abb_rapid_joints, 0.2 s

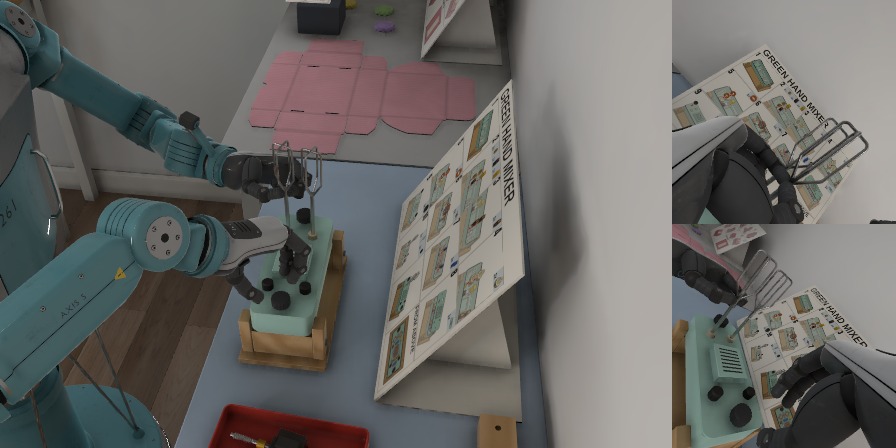R joints 105 64 -87 119 76 -49 26, 531 -193 168, 17 12 -98, 79 57 21, 32, tips 15 23 124, 24 70 125, 7 70 125. L joints 44 25 -54 117 -15 -39 147, 546 -32 172, 34 -94 5, -94 -34 6, 0, tips 18 -38 105, 19 -52 108, 7 -45 63. Torso joints 246. Base. Camera 603 -784 768, 1 76 -65, 100 -2 -1
T_ROB_R: MoveAbsJ [104.8,64.1,-86.9,118.7,75.9,-49.3,25.7], vmax, fine, tool0;
T_ROB_R: g_MoveTo 31.9;
T_ROB_R: Set_thumb [14.7,23.1,124.3];
T_ROB_R: Set_index [23.9,70.0,125.3];
T_ROB_R: Set_middle [6.6,69.9,125.1];
T_ROB_L: MoveAbsJ [43.5,25.0,-53.6,117.0,-15.1,-38.5,147.4], vmax, fine, tool0;
T_ROB_L: g_MoveTo 0.0;
T_ROB_L: Set_thumb [18.2,-37.7,105.3];
T_ROB_L: Set_index [19.1,-51.7,107.9];
T_ROB_L: Set_middle [6.8,-44.8,62.8];
Set_torso [245.7];
Set_base [0.0,0.0,0.0];

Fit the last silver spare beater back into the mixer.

T_ROB_R: MoveAbsJ [104.8,64.0,-86.9,118.5,76.1,-49.3,25.6], vmax, fine, tool0;
T_ROB_R: g_MoveTo 31.6;
T_ROB_R: Set_thumb [14.1,23.0,124.5];
T_ROB_R: Set_index [24.0,70.1,125.2];
T_ROB_R: Set_middle [6.6,69.7,125.1];
T_ROB_L: MoveAbsJ [42.3,24.7,-53.5,115.9,-16.2,-37.4,147.6], vmax, fine, tool0;
T_ROB_L: Set_thumb [19.8,-53.1,95.8];
T_ROB_L: Set_index [23.1,-35.8,95.0];
T_ROB_L: Set_middle [6.8,-45.0,62.9];
Set_base [0.1,0.0,0.0];
